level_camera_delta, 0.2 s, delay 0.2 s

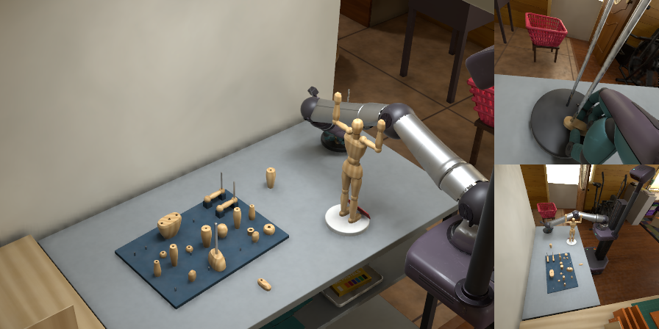R 303 1499 2079, -6 95 32, 98 0 18, 6, tips 18 31 106, 18 61 108, 6 44 63, -10 41 57, -21 41 52. Base. Camera 1517, 0 61 79, 100 0 0

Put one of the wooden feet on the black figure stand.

R504498501500467500494t500503498i501493497m500501500r499501499l500500500 B500500500
